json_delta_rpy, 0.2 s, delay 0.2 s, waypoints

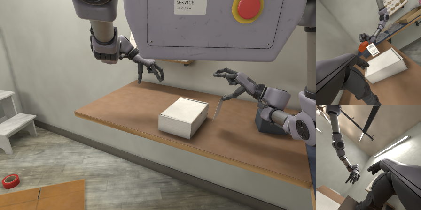R 427 -169 1033, 43 79 -44, 21 38 90, 96, tips 15 -8 124, 26 106 124, 5 107 126, -11 40 66, -27 38 59. L 574 146 1005, -6 -24 -97, 24 94 -24, 96, tips 15 12 123, 26 -104 125, 5 -107 125, -11 -40 66, -27 -38 60. Base. Camera -459 72 1350, 91 3 -42, 4 -100 2

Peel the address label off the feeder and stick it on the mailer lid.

{"right": {"position": {"x": 2.9, "y": 6.5, "z": 18.0}, "grip": 0.99, "thumb": {"thumb_x": 1.0, "thumb_y": 0.0, "thumb_z": 0.0}, "index": {"index_x": 0.4, "index_y": 0.0, "index_z": 0.3}, "middle": {"middle_x": 0.0, "middle_y": 0.0, "middle_z": -0.8}, "little": {"little_x": -0.1, "little_y": -0.1, "little_z": -0.3}}, "left": {"position": {"x": -1.4, "y": -4.0, "z": -4.5}, "thumb": {"thumb_x": 0.0, "thumb_y": -6.0, "thumb_z": 1.0}, "index": {"index_x": 0.0, "index_y": 2.5, "index_z": 0.0}, "middle": {"middle_x": 0.0, "middle_y": 3.0, "middle_z": 0.0}, "ring": {"ring_x": -0.1, "ring_y": 0.2, "ring_z": -0.4}, "little": {"little_x": 0.2, "little_y": -0.2, "little_z": -0.5}}, "base": {"forward": -0.2, "left": -0.1, "turn_left": 0.0}}
